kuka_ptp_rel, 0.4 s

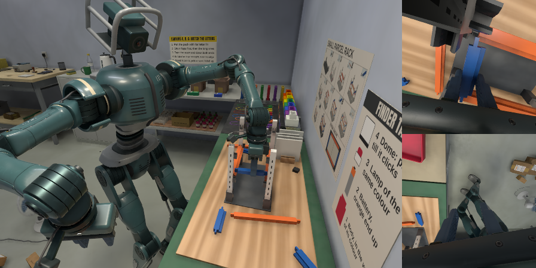R joints 88 69 -81 77 -76 110 -120, 423 -442 238, -27 23 -94, -74 -67 5, 41. L joints 106 16 -125 75 -65 64 73, 542 91 148, 2 -4 -100, -40 92 -4, 26. Torso joints 423. Base. Camera 799 -570 645, -54 72 -45, 81 59 -3

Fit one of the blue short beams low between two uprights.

L: PTP_REL {A1 -0.94, A2 -1.87, A3 0.30, A4 -2.10, A5 0.23, A6 0.15, A7 0.55}
L: GRIP(1.2)
